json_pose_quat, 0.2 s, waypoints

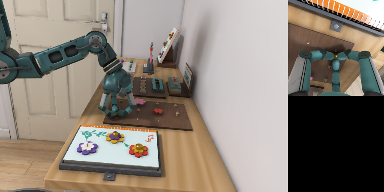R 419 28 12, 0 0 -100, -94 34 0, 10, tips 0 -15 136, 11 6 136, -11 6 136. Camera 407 -625 371, 14 91 -40, 99 -12 9
{"arm": {"position": [0.419, 0.028, 0.012], "rotation": [0.002, -0.574, 0.819, 0.000], "gripper": 0.010, "thumb": [0.000, -0.015, 0.136], "index": [0.011, 0.006, 0.136], "middle": [-0.011, 0.006, 0.136]}}

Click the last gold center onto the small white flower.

{"arm": {"position": [0.419, 0.028, 0.021], "gripper": 0.000, "thumb": [0.000, -0.012, 0.134], "index": [0.007, 0.004, 0.133], "middle": [-0.007, 0.004, 0.133]}}
